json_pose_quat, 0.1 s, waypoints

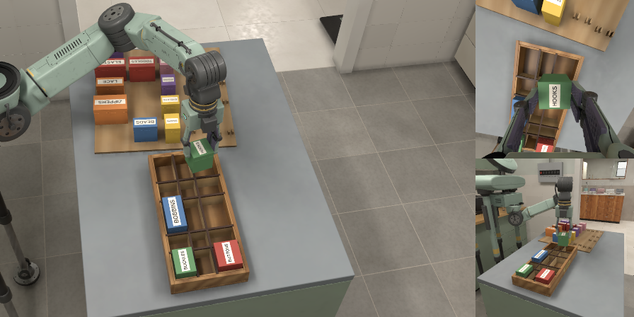R 682 -189 1027, -2 0 -100, 98 22 -1, 53. Base. Camera 462 -1129 2136, 21 61 -76, 97 -23 8
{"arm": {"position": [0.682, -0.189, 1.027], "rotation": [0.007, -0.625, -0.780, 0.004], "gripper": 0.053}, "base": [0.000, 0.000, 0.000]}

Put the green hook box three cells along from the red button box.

{"arm": {"position": [0.693, -0.210, 1.012], "rotation": [0.000, -0.674, -0.739, 0.003], "gripper": 0.045}}
